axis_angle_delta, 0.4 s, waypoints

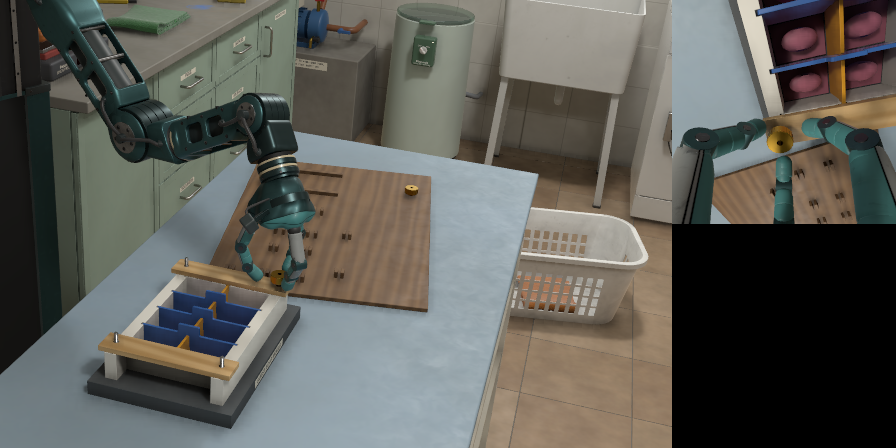R 634 1 93, 0 0 -100, -94 33 0, 44, tips 0 -30 152, 26 15 153, -26 15 152. Base. Camera 1449 -982 800, -53 73 -44, 79 61 8

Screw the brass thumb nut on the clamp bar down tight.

position: -1.9 -0.5 0.2; gripper: 4.4; thumb: 0.0 0.0 0.0; index: -0.1 -0.1 0.0; middle: 0.0 0.0 0.0
base: 0.0 0.0 0.0
